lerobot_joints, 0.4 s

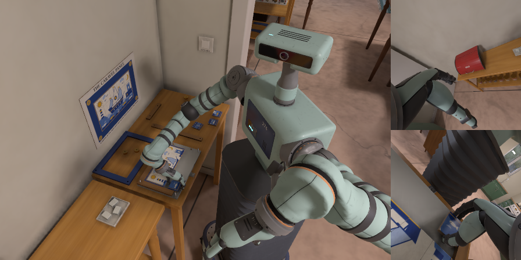R joints 36 32 -45 82 119 -113 -64, 361 -135 24, 0 0 -100, -78 63 0, 45, tips 12 10 104, 18 67 105, 3 67 105. L joints -12 114 54 95 141 -106 55, 378 415 575, 0 0 -100, -100 0 0, 81, tips 13 10 103, 18 -89 104, 3 -90 105. Torso joints 332. Base. Camera 511 601 1092, -23 -68 -70, -95 31 0
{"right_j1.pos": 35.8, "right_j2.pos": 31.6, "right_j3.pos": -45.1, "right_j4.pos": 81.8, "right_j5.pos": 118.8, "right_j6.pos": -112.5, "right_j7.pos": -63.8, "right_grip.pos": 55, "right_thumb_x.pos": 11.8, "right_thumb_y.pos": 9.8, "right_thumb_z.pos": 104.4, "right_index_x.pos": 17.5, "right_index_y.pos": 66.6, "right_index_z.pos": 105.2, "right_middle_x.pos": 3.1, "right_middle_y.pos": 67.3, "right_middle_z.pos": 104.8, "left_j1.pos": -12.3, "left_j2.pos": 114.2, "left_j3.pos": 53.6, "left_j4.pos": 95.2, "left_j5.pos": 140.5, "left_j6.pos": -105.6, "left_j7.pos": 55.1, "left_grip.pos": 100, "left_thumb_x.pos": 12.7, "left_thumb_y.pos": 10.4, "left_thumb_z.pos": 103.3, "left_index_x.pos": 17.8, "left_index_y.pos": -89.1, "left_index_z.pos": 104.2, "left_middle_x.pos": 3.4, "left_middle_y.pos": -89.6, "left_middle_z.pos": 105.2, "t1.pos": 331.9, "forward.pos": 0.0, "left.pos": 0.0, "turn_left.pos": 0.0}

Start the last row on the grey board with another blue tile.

{"right_j1.pos": 36.2, "right_j2.pos": 31.0, "right_j3.pos": -45.2, "right_j4.pos": 81.0, "right_j5.pos": 118.5, "right_j6.pos": -112.4, "right_j7.pos": -63.9, "right_grip.pos": 38, "right_thumb_x.pos": 12.0, "right_thumb_y.pos": 15.4, "right_thumb_z.pos": 104.0, "right_index_x.pos": 17.8, "right_index_y.pos": 62.7, "right_index_z.pos": 105.2, "right_middle_x.pos": 3.2, "right_middle_y.pos": 64.8, "right_middle_z.pos": 104.8, "left_j1.pos": -12.4, "left_j2.pos": 114.3, "left_j3.pos": 53.5, "left_j4.pos": 95.2, "left_j5.pos": 140.5, "left_j6.pos": -105.5, "left_j7.pos": 54.9, "left_grip.pos": 100, "left_thumb_x.pos": 12.7, "left_thumb_y.pos": 10.4, "left_thumb_z.pos": 103.3, "left_index_x.pos": 17.8, "left_index_y.pos": -89.1, "left_index_z.pos": 104.2, "left_middle_x.pos": 3.4, "left_middle_y.pos": -89.6, "left_middle_z.pos": 105.2, "t1.pos": 331.9, "forward.pos": 0.0, "left.pos": 0.0, "turn_left.pos": 0.0}
